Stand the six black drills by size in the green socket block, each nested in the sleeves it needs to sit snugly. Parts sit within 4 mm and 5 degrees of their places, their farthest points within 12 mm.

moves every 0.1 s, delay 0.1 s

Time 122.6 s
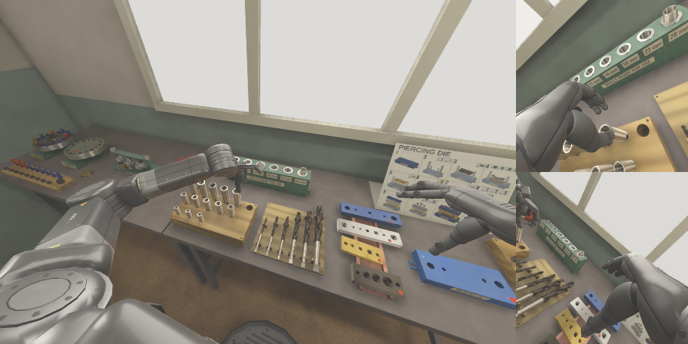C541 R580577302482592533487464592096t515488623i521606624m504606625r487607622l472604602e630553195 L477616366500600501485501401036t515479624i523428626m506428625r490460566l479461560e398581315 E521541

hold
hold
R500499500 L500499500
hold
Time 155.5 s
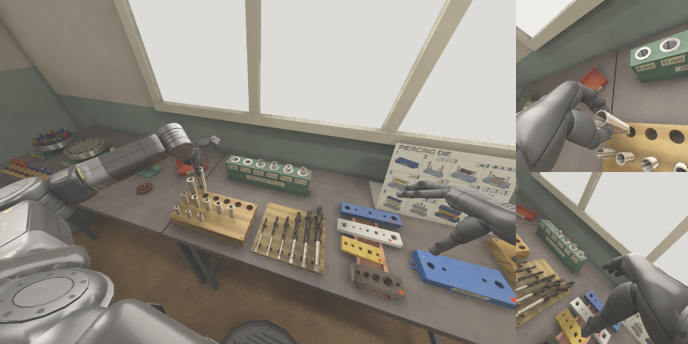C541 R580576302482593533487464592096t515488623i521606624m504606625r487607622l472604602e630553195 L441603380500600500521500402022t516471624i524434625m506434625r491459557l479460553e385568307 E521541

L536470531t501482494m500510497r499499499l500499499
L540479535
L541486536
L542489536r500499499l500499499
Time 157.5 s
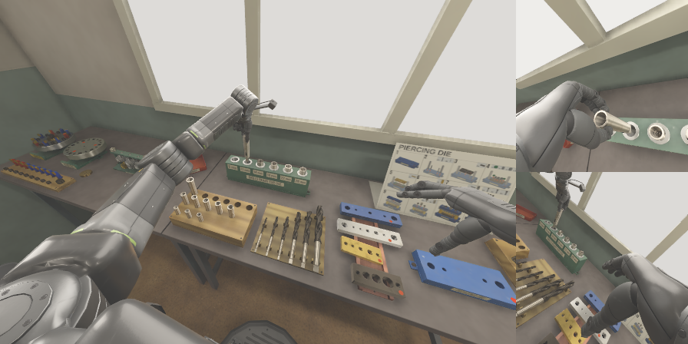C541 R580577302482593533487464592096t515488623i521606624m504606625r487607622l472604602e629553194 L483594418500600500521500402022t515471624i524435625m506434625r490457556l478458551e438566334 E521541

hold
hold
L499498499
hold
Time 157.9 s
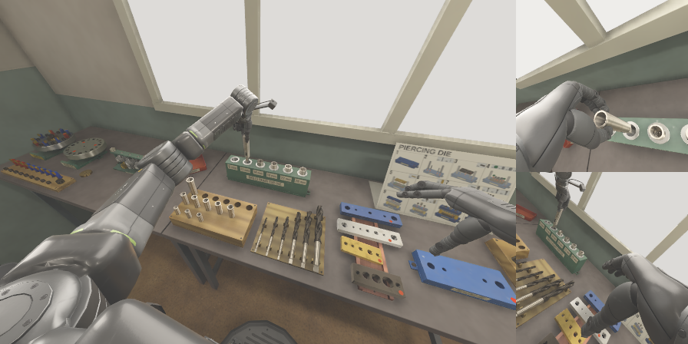C541 R580577302482593533487464592096t515488623i521606624m504606625r487607622l472604602e629553194 L483594417500600500521500402022t515471624i524435625m506434625r490457556l478458551e438566334 E521541

hold
L499501498
L498504498
L498506498
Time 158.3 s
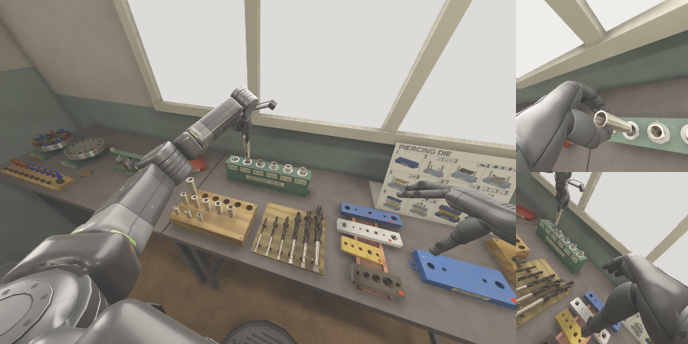C541 R580577302482593533487464592096t515488623i521606624m504606625r487607622l472604602e629553194 L483595417500600500521500402022t515471624i524435625m506434625r490457556l478458551e438567334 E521541

L498505499
L499503499
hold
hold
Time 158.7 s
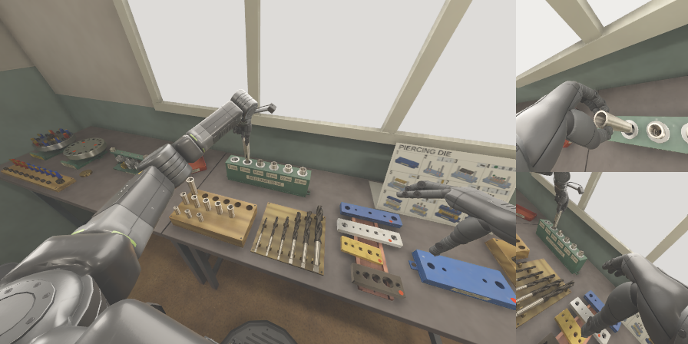C541 R580577302482593533487464592096t515488623i521606624m504606625r487607622l472604602e629553194 L483597417500600500521500402022t515471624i524435625m506434625r490457556l478458551e437568334 E521541

hold
L499503499t501474491i498514496m500514494
L499509499t502473490
L499519499t502472489i498515495m500515493
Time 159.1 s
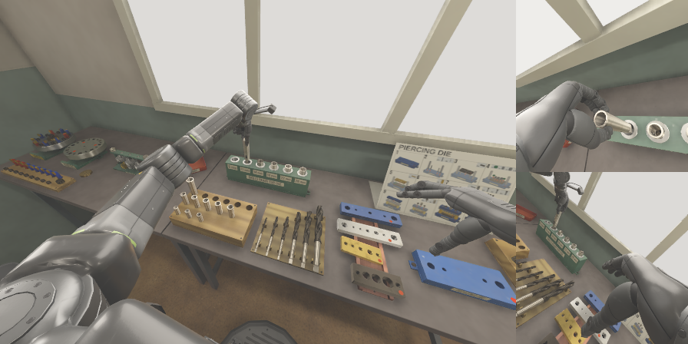C541 R580577302482593533487464592096t515488623i521606624m504606625r487607622l472604602e629553194 L483599417500600500521500402021t514471624i524435625m506434625r490457556l478458551e437569334 E521541

L500525499
L500530499500500500500
L500533499
L500535499
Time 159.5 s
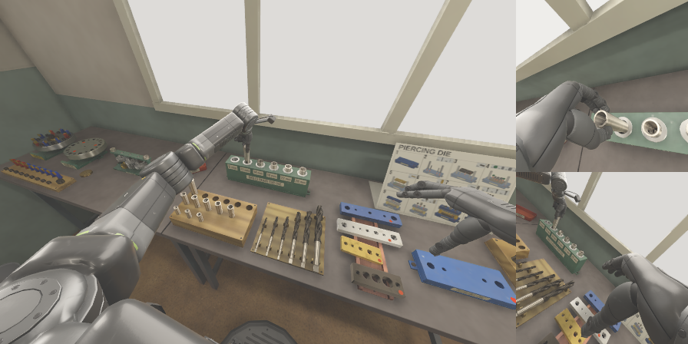C541 R580577302482592533487464592096t515488623i521606624m504606625r487607622l472604602e629553195 L483610418500600500521500402021t514471624i524435625m506434625r490457556l478458551e438575333 E521541

L500534500e501512497
L499529499e500509497
L499522499
L499515499
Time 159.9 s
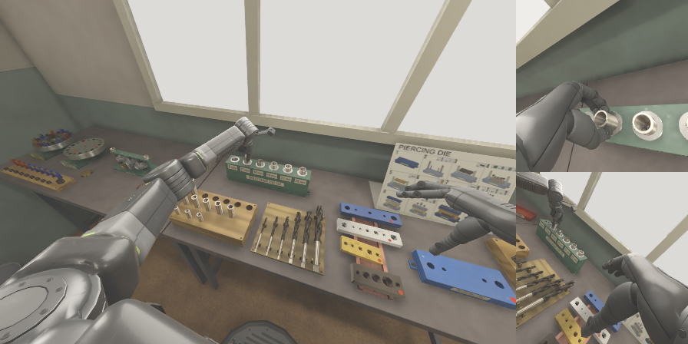C541 R580577302482593533487464592096t515488623i521606624m504606625r487607622l472604602e629553195 L483622417500600500521500402021t514471624i524435625m506434625r490457556l478458551e438579332 E521541

L499510499
L499505499
hold
hold
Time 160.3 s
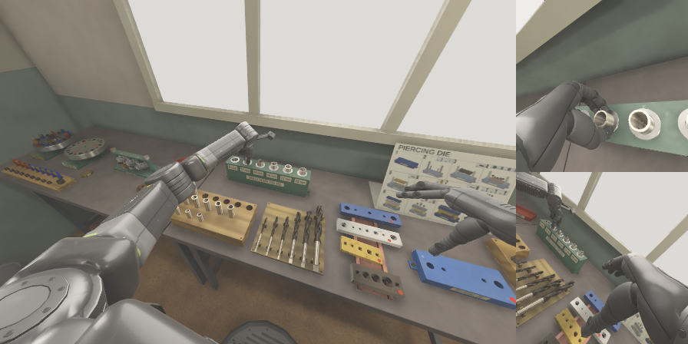C541 R580577302482592533487464592096t515488623i521606624m504606625r487607622l472604602e629553195 L484624418500600501521501402021t514471624i524436625m506434625r490457556l478458551e438580332 E521541

hold
L499502500t501485496i499508498m500508497
L499499500t500499500i500500501m500501500
Lt500501500i500499500m500499500
L499498499t500501500i500498500m500498500
L498493499t500501500i500497500m500498500
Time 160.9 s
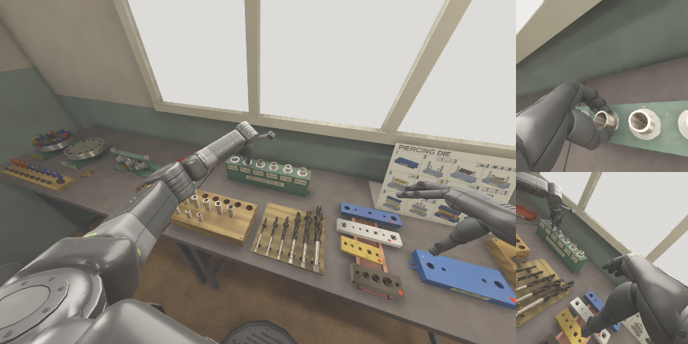C541 R580577302482593533487464592096t515488623i521606624m504606625r487607622l472604602e629553195 L484624418500600500521500402025t514474624i525434625m506433625r490457556l478458551e438580331 E521541

L498486499t500501500i500497500m500497500
L496478498t500506500i499494500m500494500r500500503l501502502
L492476494t501505500m500496500r500501504l500501503
L481481487m500498500r500502507l501502506
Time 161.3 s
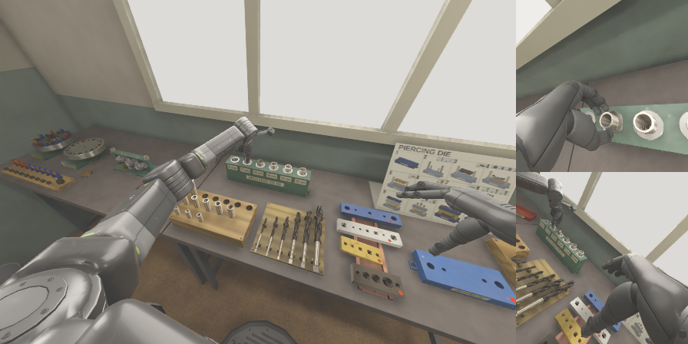C541 R580577302482593533487464592096t515488623i521606624m504606625r487607622l472604602e629553195 L482617417500600500521500402035t514478624i524428625m506427625r490458558l478459553e436578332 E521541

L468489480i500499500l500500504
L458496474r500500504l500500502
L452499471r500500502l500500502e445502482
L451501470r500500502
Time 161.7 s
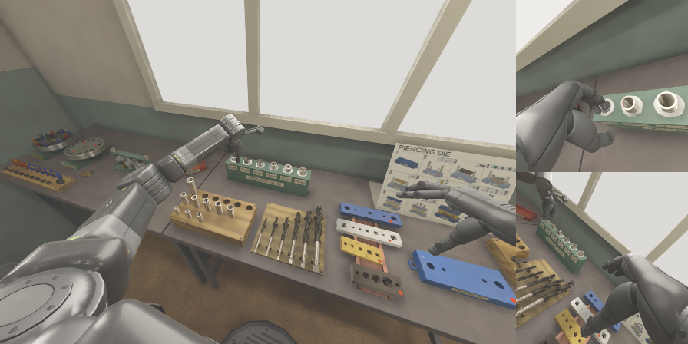C541 R580577302482593533487464592096t515488623i521606624m504606625r487607622l472604602e629553195 L468615408500600501521501402037t515479624i524427625m506427625r490459564l478460557e418579327 E521541

L450501469
L451501469r500500502l500500501
L451501469
L452501469499500500500
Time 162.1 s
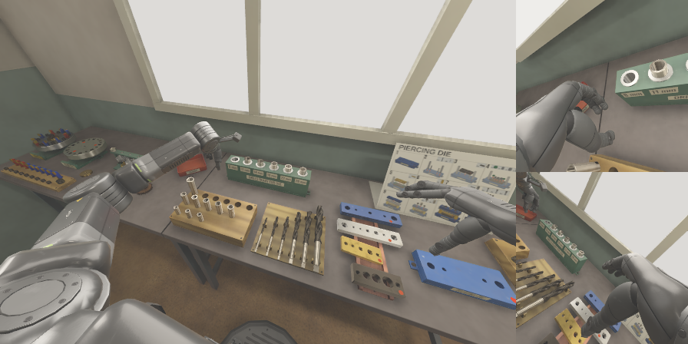C541 R580576302482593533487464592096t515488623i521606624m504606625r487607622l472604602e629553195 L448615396500600501521501402037t515479624i524427625m506427625r490459566l478460558e397577316 E521541

L451501469l501501501
L455501471
L460501474
L472500482
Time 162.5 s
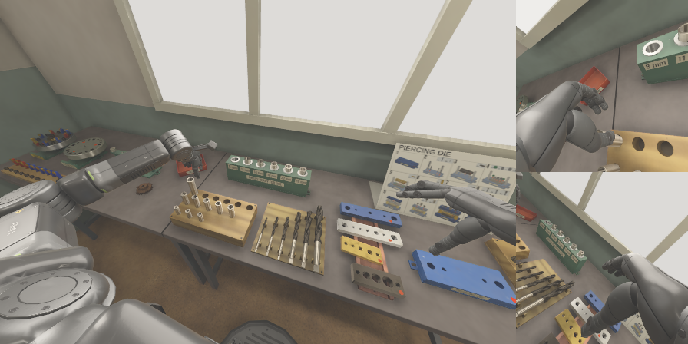C541 R580576302482593533487464592096t515488623i521606624m504606625r487607622l472604602e630553195 L430616384500600500521500402037t515479624i524427625m506427625r490459566l479461559e381569302 E521541

L483500489
L492500495
hold
hold
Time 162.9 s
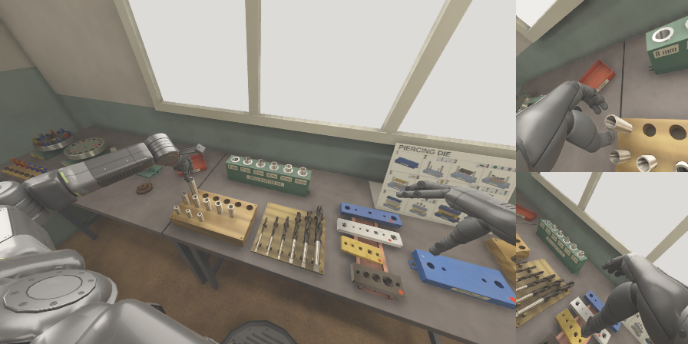C541 R580576302482593533487464592096t515488623i521606624m504606625r487607622l472604602e630553195 L425616381500600500521500402037t515479624i524427625m506427625r490459566l479461559e377565298 E521541

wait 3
L501500500
L501500501
hold
hold
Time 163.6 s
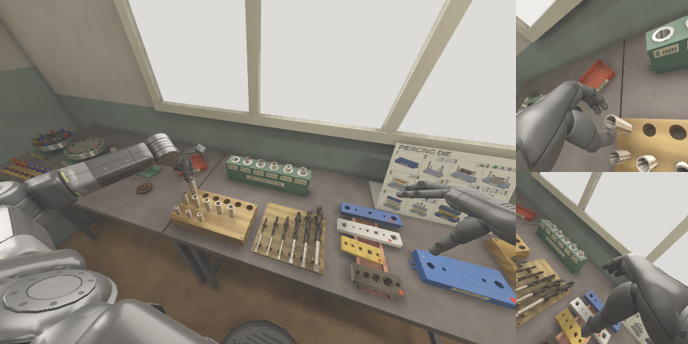C541 R580576302482593533487464592096t515488623i521606624m504606625r487607622l472604602e630553195 L425616381500600500521500402037t515479624i524427625m506427625r490459566l479461559e377565298 E521541

hold
L501503500
L501507499
L501513499
L501516500t500497500i500503500m500503500
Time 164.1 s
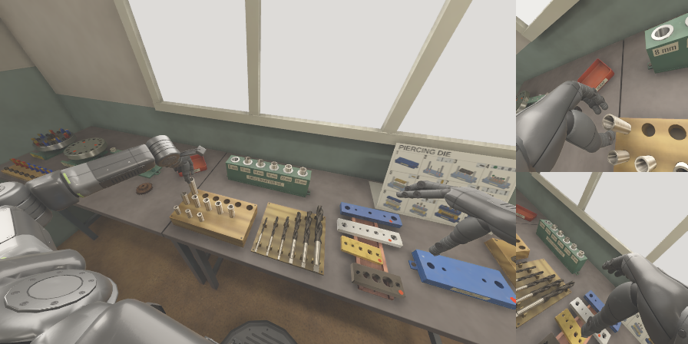C541 R580576302482593533487464592096t515488623i521606624m504606625r487607622l472604602e630553195 L425619381500600500521500402037t515479624i524427625m506427625r490459566l479461559e378566298 E521541

L501515500t500495500i500505500m500505500
L500511499t500495500i500505500
L500505500t500496500i500506500m500505500
Lt500496500i500506500m500505500
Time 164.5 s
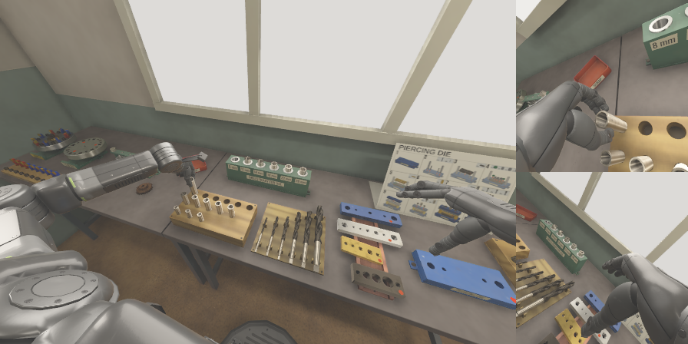C541 R580576302482593533487464592096t515488623i521606624m504606625r487607622l472604602e630553195 L426624381500600500521500402027t515474624i524433626m506432625r490459566l479461559e378567298 E521541

Lt500496500i500506500m500505500
Lt500497499i499502499m500501499
Lt501489497i499504498m500503498r500500498l500500498
Lt502481494i498508497m500507497r500500497
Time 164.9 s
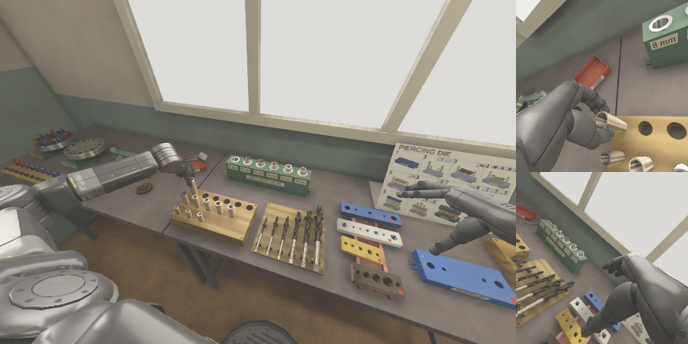C541 R580576302482593533487464592096t515488623i521606624m504606625r487607622l472604602e630553195 L426624381500600500521500402024t515474624i524435625m506434625r490459566l479461559e378567298 E521541

Lt502480494i499510497m500509497l501500497
L500496500i499511497r500500497
L500491499r500500497l501499497
L501479500r500500497
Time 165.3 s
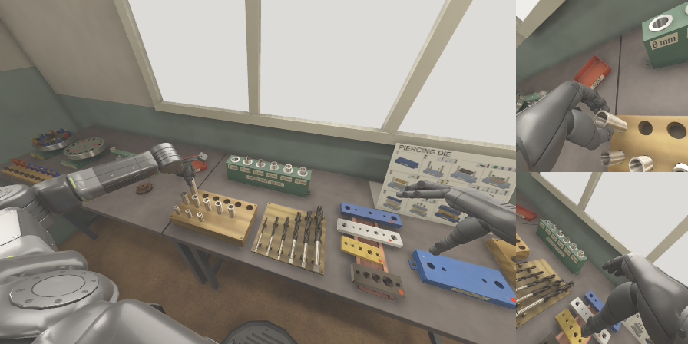C541 R580576302482593533487464592096t515488623i521606624m504606625r487607622l472604602e630553195 L425624381500600500521500402022t516472624i525435625m507435625r490460562l479461556e378567298 E521541

L501466500r500500497l500500498
L503453502r500500497l500500498
L506448505
L515450513r500499497l500499498e514501520
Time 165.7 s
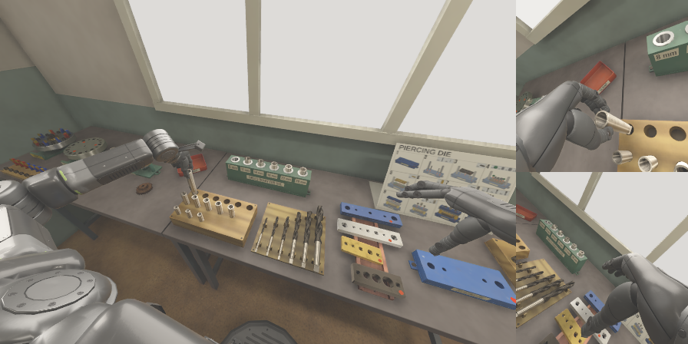C541 R580576302482593533487464592096t515488623i521606624m504606625r487607622l472604602e630553195 L427608382500600500521500402022t515472624i525436625m507435625r490460559l479460553e378565299 E521541

L524460523
L533470532
L537479536r499499499l500499499
L539485537
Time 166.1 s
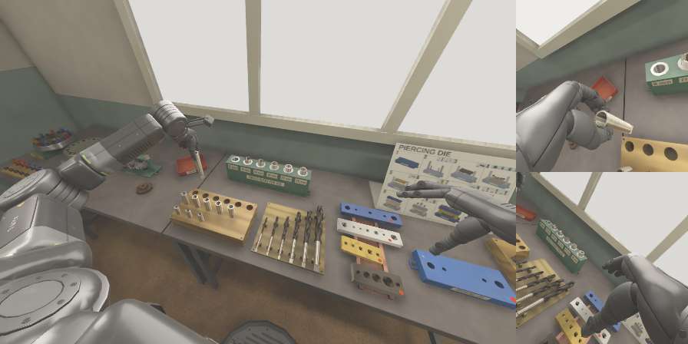C541 R580576302482593533487464592096t515488623i521606624m504606625r487607622l472604602e630553195 L438595393500600500521499402022t515472624i525436625m507435625r490459557l479459552e391569313 E521541

L539489537
L540492537r500499499
L540494537
L537496535
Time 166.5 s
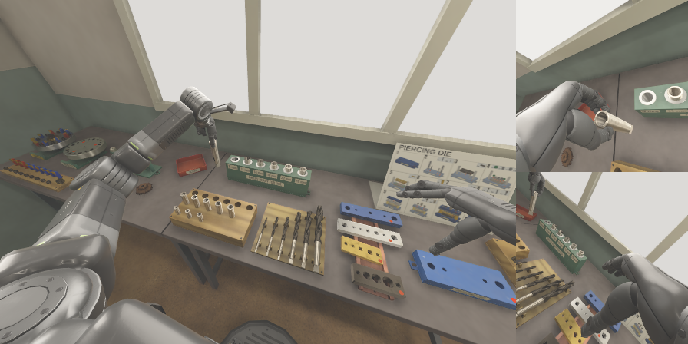C541 R580576302482593533487464592096t515488623i521606624m504606625r487607622l472604602e629553195 L453592409500600499521499402022t515472624i525436625m507435625r490458556l478459551e411570326 E521541

L532498532
L526500526
L520500520
L514501514
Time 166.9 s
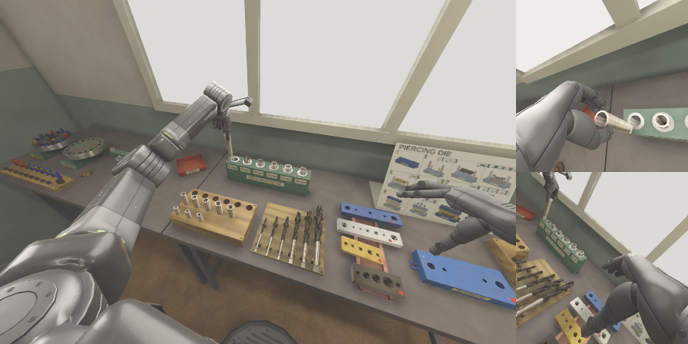C541 R580577302482593533487464592096t515488623i521606624m504606625r487607622l472604602e629553194 L465593420500600499521499402022t515472624i525436625m507435625r490457556l478459551e427567333 E521541

L510503510
L506503505
hold
hold
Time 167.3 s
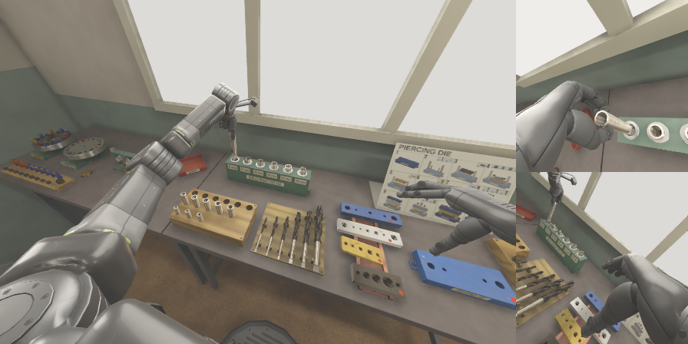C541 R580576302482593533487464592096t515488623i521606624m504606625r487607622l472604602e629553194 L468594423500600500521500402022t515472624i525436625m507435625r490457556l478459551e432566334 E521541

L499498499
hold
hold
L499500499
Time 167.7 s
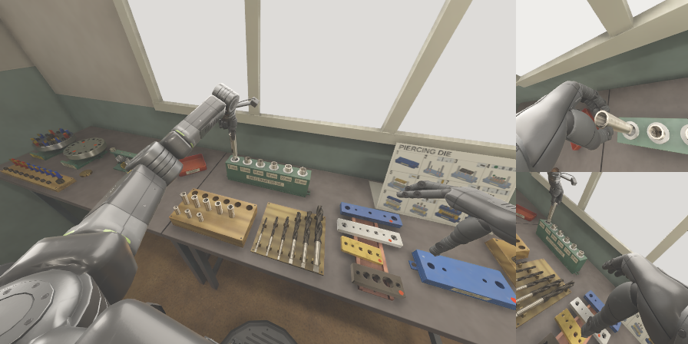C541 R580576302482593533487464592096t515488623i521606624m504606625r487607622l472604602e629553194 L468594423500600500521500402022t515472624i525436625m507435625r490457556l478459551e432566334 E521541

L498503499501500500500
L497505499
L498505499
L499503499
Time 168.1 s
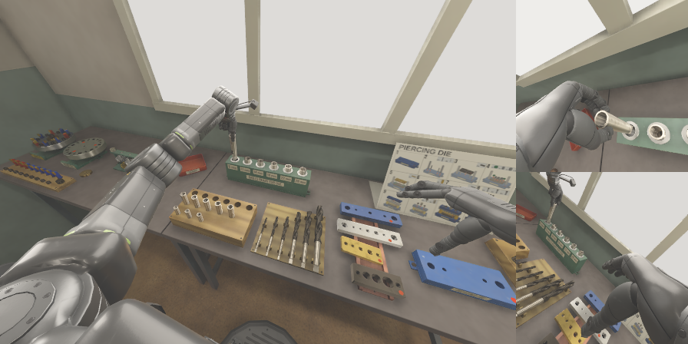C541 R580576302482593533487464592096t515488623i521606624m504606625r487607622l472604602e629553194 L467597423500600501521501402022t515472624i525436625m507435625r490457556l478459551e431568333 E521541

hold
hold
hold
hold
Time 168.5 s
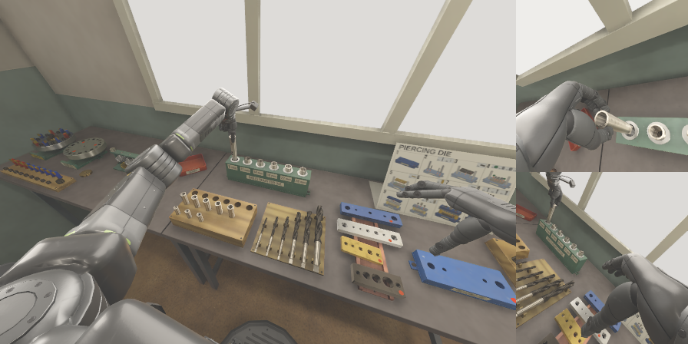C541 R580576302482593533487464592096t515488623i521606624m504606625r487607622l472604602e629553194 L467597423500600501521501402022t515472624i525436625m507435625r490457556l478459551e431568333 E521541

hold
L499497498
hold
L499497498
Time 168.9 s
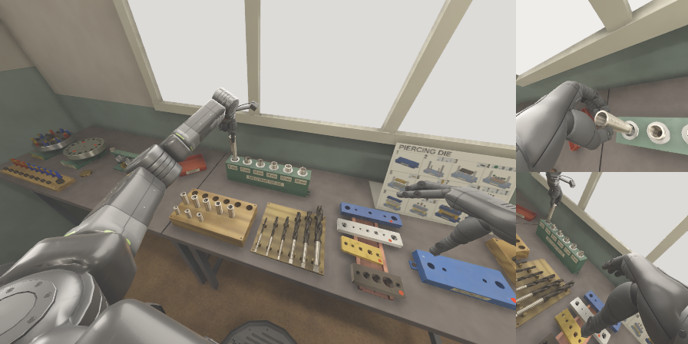C541 R580576302482593533487464592096t515488623i521606624m504606625r487607622l472604602e629553194 L467597423500600501521501402022t515472624i525436625m507435625r490457556l478459551e431568333 E521541

hold
hold
L499503499t503474491i497513496m499513495e498498500
L499509499t503472490i497514495m499514494
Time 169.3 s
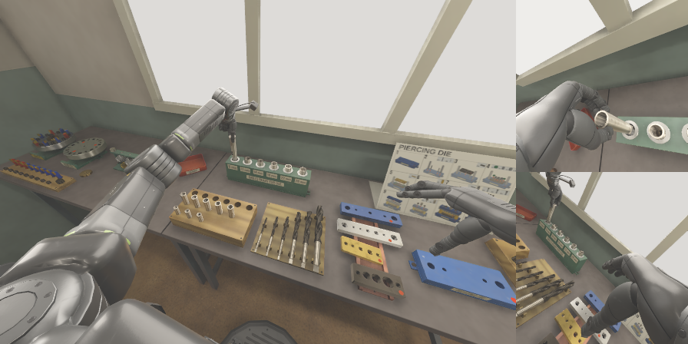C541 R580577302482593533487464592096t515488623i521606624m504606625r487607622l472604602e629553194 L467598423500600501521501402021t516472624i524436625m507435625r490457556l478459551e431568333 E521541

L499518499t503471490i497515495m499514494
L500526498i497516495
L500530498
L500533498
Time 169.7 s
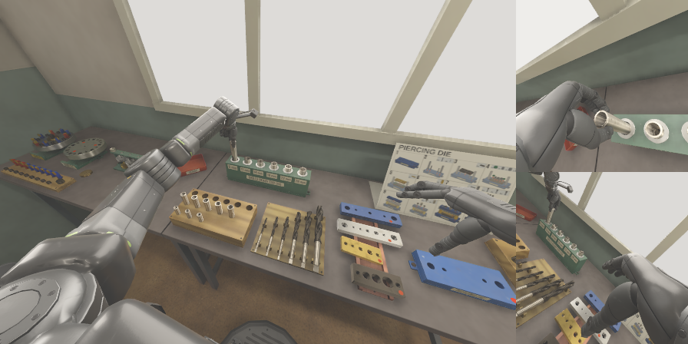C541 R580577302482593533487464592096t515488623i521606624m504606625r487607622l472604602e629553195 L467607423500600501521501402021t516471624i524436625m506435625r490457556l478459551e430572332 E521541

L499535499
L499535499
L499530499
L499524499
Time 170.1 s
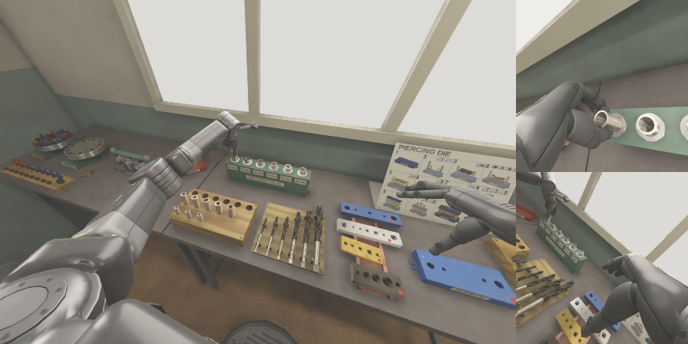C541 R580577302482593533487464592096t515488623i521606624m504606625r487607622l472604602e629553195 L467619423500600501521501402021t516472624i523436626m506435625r490457556l478459551e430578331 E521541

L499517499
L499512499
L499507499
hold
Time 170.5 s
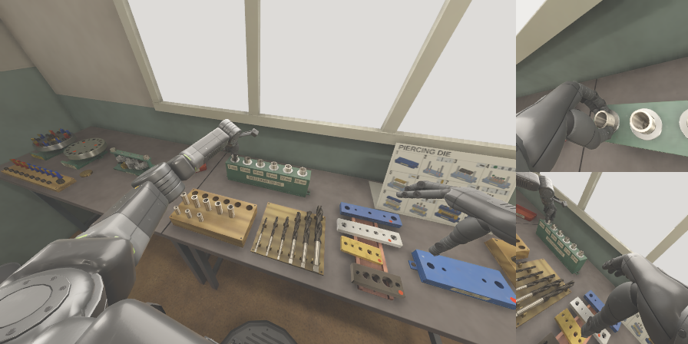C541 R580577302482592533487464592096t515488623i521606624m504606625r487607622l472604602e629553195 L467624423500600501521501402021t516472624i523436626m506435625r490457556l478459551e431579331 E521541

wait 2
L499501499t501485496i499508498m500507497
L499499499t500499500i500500501m500501500
L499498499t500501500i500499500m500499500
L499497499t500501500i500498500m500498500
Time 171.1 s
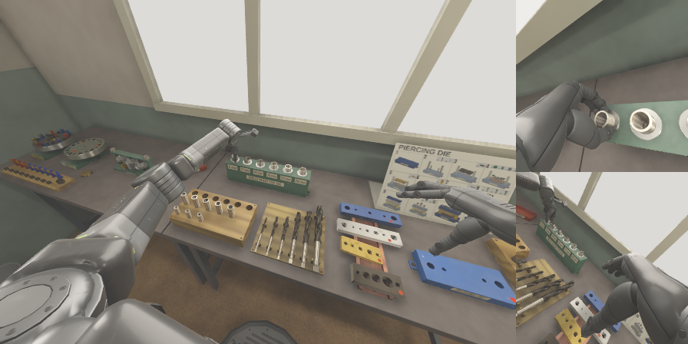C541 R580577302482593533487464592096t515488623i521606624m504606625r487607622l472604602e629553195 L468624423500600501521501402024t516474625i524434626m506434625r490457556l478459551e431579330 E521541

L499492499t500501499i500498499m500498499
L499485499500501500500t500502500i500497500m500497500
L499478495t500506500i500493500m500494500r500500503l500500502
L499477489500502500500t500503500i500497500m500497500r500501504l500501503
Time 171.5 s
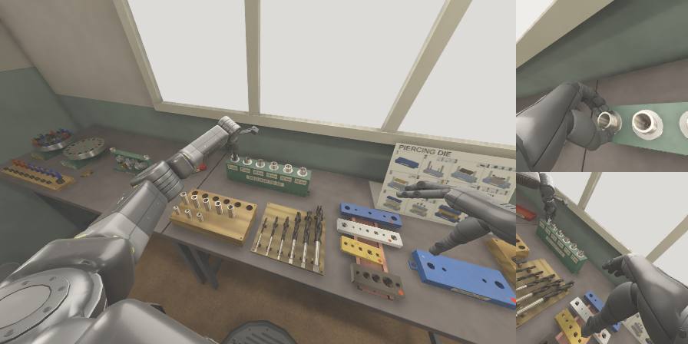C541 R580577302482593533487464592096t515488623i521606624m504606625r487607622l472604602e629553195 L467619422500600501520501402030t516476624i524430626m506430625r490458556l478459551e430578331 E521541

L500482474500502500500t500503500i500497500m500498500r500501503e475499494
L501491460500502500500t499500500i500501500r500502506l501502505e466504489
L501499447499503500500l500500503
L502502442499504500500t500498500i500502500r500501506l501501505
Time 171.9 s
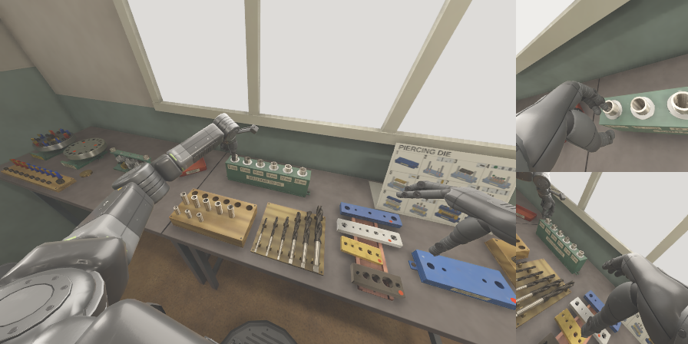C541 R580577302482593533487464592096t515488623i521606624m504606625r487607622l472604602e629553195 L468615408500600501517501401035t515478624i524429626m506429625r490460563l479460556e417579327 E521541

L502505440499505500500t500499500i500501499m500501500r500500502l500500502
L502508439499505499500i500501500m501500500r500500502l501501502
L502509440499504499500t500499500m500501500l500500501
L502509441499504500500t500498500i500501500m500502500
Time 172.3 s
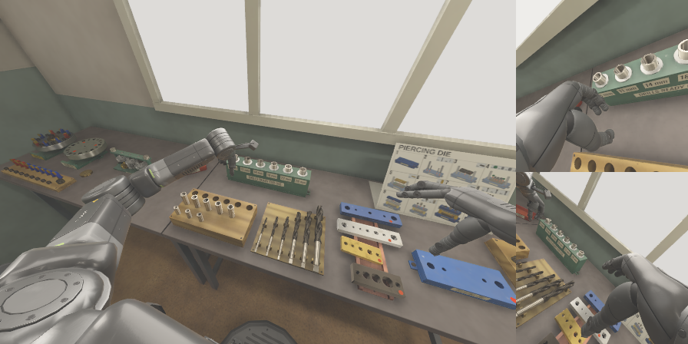C541 R580577302482593533487464592096t515488623i521606624m504606625r487607622l472604602e629553195 L469617385500600501511501401033t515477624i524430626m506429625r490460566l479461559e404583319 E521541

L503509440499504500500t500495499i500502499r500500499e476500483
L502509440499504500500t500499500i500501500r499500500
L502508444499504500500t500497500i500502500r500500499
L502508451499503500500t500501500i500500501r500500501
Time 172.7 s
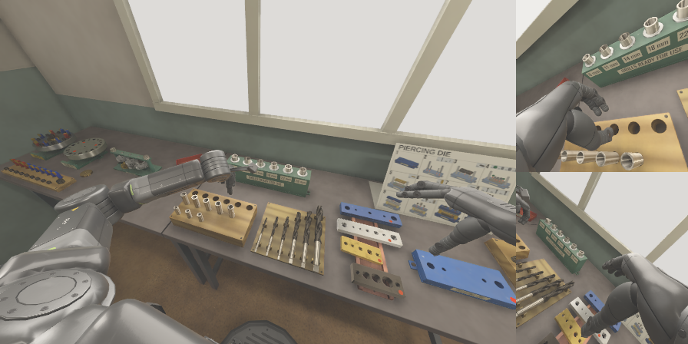C541 R580577302482592533487464592096t515488623i521606624m504606625r487607622l472604602e629553195 L470621362500600501505501400028t515474624i524431625m506431625r490460566l478461559e396583312 E521541

L502506463
L501504476499501500500i500499500
L501502489
hold
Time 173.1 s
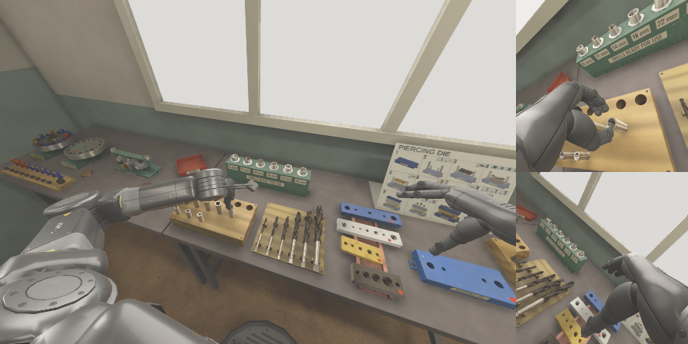C541 R580577302482592533487464592096t515488623i521606624m504606625r487607622l472604602e629553195 L470623351500600501503501400029t515475624i524431626m506431625r490460567l478461560e393584310 E521541

hold
hold
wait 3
L500500501
hold
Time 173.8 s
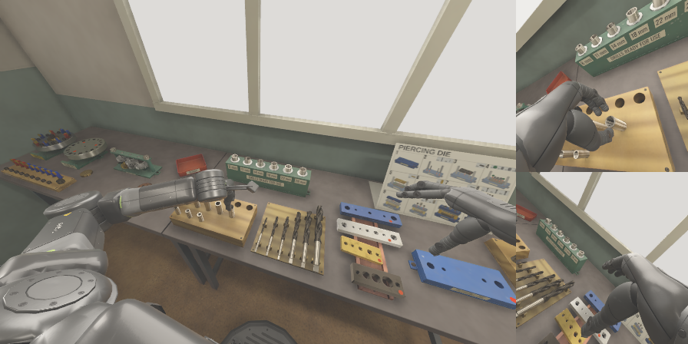C541 R580577302482593533487464592096t515488623i521606624m504606625r487607622l472604602e629553195 L470623351500600500503500400029t515475624i524431626m506431625r490460567l478461560e394584310 E521541

hold
Lr500500499
hold
L500500500
L499506500
L499512500t500499500i500503500m500502500
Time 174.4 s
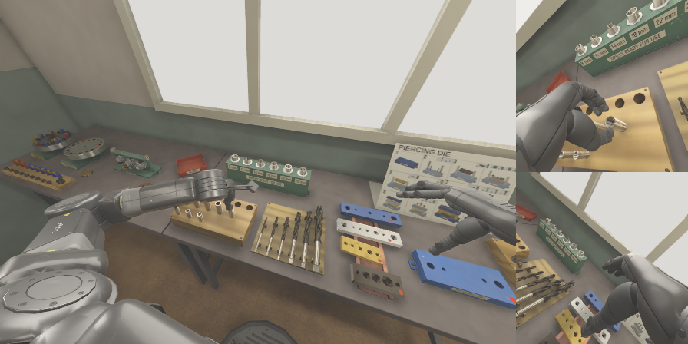C541 R580577302482592533487464592096t515488623i521606624m504606625r487607622l472604602e629553195 L470624351500600500503500400029t515475624i524431626m506431625r490460566l478461560e394584310 E521541

L499515500t500496500i500505500m500505500
L500514500i500506500
L500510500i500506500m500505500
Lt500497500i500506500m500505500
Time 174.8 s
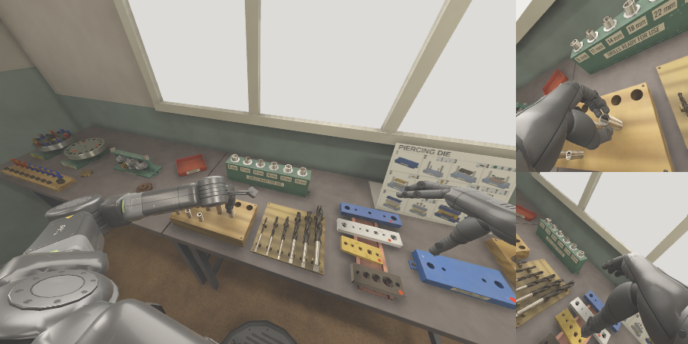C541 R580577302482593533487464592096t515488623i521606624m504606625r487607622l472604602e629553195 L470629351500600500503500400020t515471624i524437626m506436625r490460566l478461560e394586309 E521541

Lt500497500i500506499m500505500
Lt500502500i500501499m500505500
Lt500496499i499503499m500501499
Lt501487496i499506498m500504497r500499498l500500498
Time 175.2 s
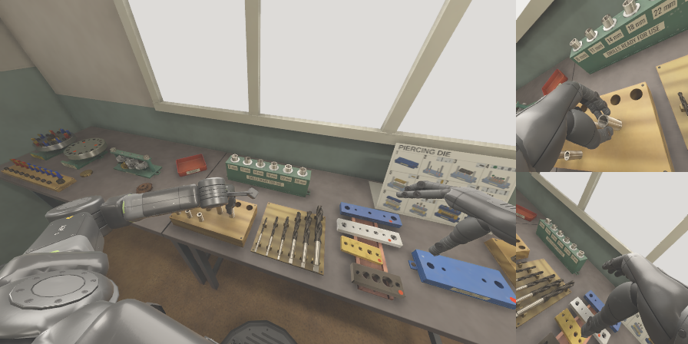C541 R580577302482593533487464592096t515488623i521606624m504606625r487607622l472604602e629553195 L470630351500600500503500400018t515473624i524440625m506440626r490460566l478461560e393586308 E521541

Lt502480494i498509497m500506496r500500497l501500497
L500496500t502485496i499507498m500505498r500500497
L500490500i498508498m500506498r500500497l501499497
L500479500500502500500t502486496r500500497
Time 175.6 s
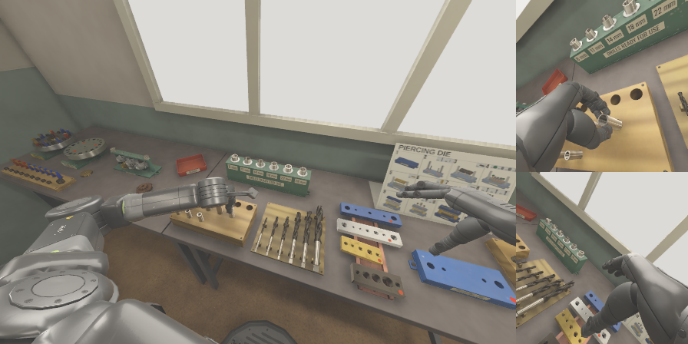C541 R580577302482593533487464592096t515488623i521606624m504606625r487607622l472604602e629553195 L470628351500600500503500400015t515470624i524440626m506439625r490460562l479460556e394586309 E521541

L500466500500503500500i498509497m499507497r500500497l500500498e499485507
L501455502500504500500t502484496m499508497r500500497l500500498e500482510
L504448504500504500500t502482494i498511496m499508496l500500498e504483513
L512448510500505500500t502480493m500509496r500499497l500499498e513488518
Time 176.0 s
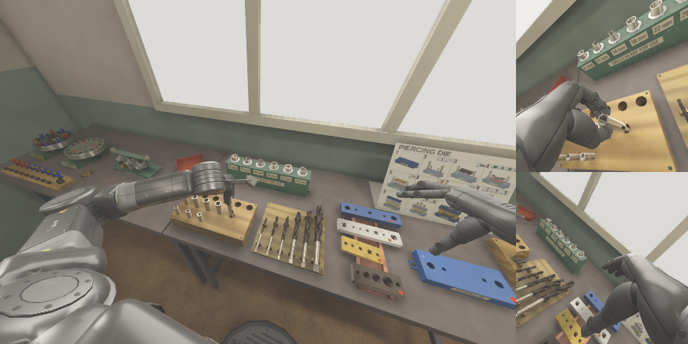C541 R580576302482593533487464592096t515488623i521606624m504606625r487607622l472604602e629553195 L471612352500600500498500400014t515470624i523440626m506440625r490460559l479460553e394580312 E521541

L522454518500506500500l500499498e525492524
L531463526500507500500e534495527
L537471531501507500500r500499499l500499499
L540479534501507500500
